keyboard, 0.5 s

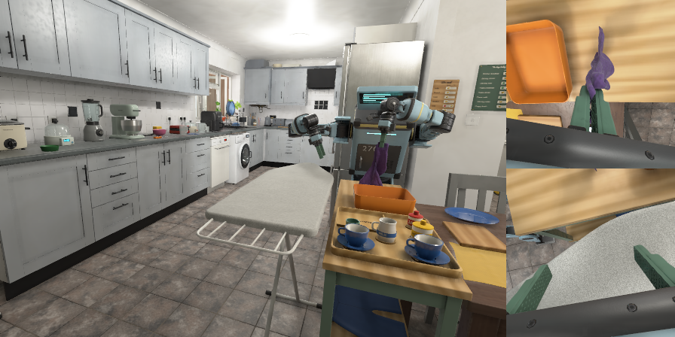R 405 226 1515, 37 92 -14, -35 0 -94, 110. L 671 146 1370, -11 99 -10, 60 14 78, 5. Base. Camera 1207, 1 20 98, 100 -3 0

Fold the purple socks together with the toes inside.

L> a26 r37 s18 k2 e4 j2 x5
